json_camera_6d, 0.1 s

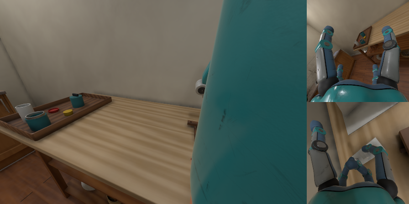R 413 62 608, 70 67 25, -71 63 32, 59, tips 0 -89 114, 22 0 123, 0 -17 79, -22 0 123. L -391 67 -226, -11 -33 94, 99 -9 8, 126, tips 0 73 123, 73 0 123, 0 -73 123, -73 0 123. Base. Head -60 23. Camera 361, 0 -92 -40
{"right": {"position": [0.413, 0.062, 0.608], "rotation": [-0.054, 0.401, -0.914, -0.710, 0.628, 0.317], "gripper": 0.059, "thumb": [0.000, -0.089, 0.114], "index": [0.022, 0.000, 0.123], "middle": [0.000, -0.017, 0.079], "ring": [-0.022, 0.000, 0.123]}, "left": {"position": [-0.391, 0.067, -0.226], "rotation": [-0.058, -0.940, -0.335, 0.992, -0.091, 0.084], "gripper": 0.126, "thumb": [0.000, 0.073, 0.123], "index": [0.073, 0.000, 0.123], "middle": [0.000, -0.073, 0.123], "ring": [-0.073, 0.000, 0.123]}, "base": [0.000, 0.000, 0.000], "head": [-1.047, 0.407]}

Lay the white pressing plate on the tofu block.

{"right": {"position": [0.414, 0.077, 0.614], "rotation": [-0.062, 0.393, -0.917, -0.710, 0.629, 0.317], "gripper": 0.059, "thumb": [0.000, -0.089, 0.114], "index": [0.021, 0.000, 0.123], "middle": [0.000, -0.017, 0.080], "ring": [-0.021, 0.000, 0.123]}, "left": {"position": [-0.391, 0.067, -0.226], "rotation": [-0.058, -0.941, -0.335, 0.992, -0.091, 0.084], "gripper": 0.126, "thumb": [0.000, 0.073, 0.123], "index": [0.073, 0.000, 0.123], "middle": [0.000, -0.073, 0.123], "ring": [-0.073, 0.000, 0.123]}, "base": [0.000, 0.000, 0.000], "head": [-1.044, 0.408]}
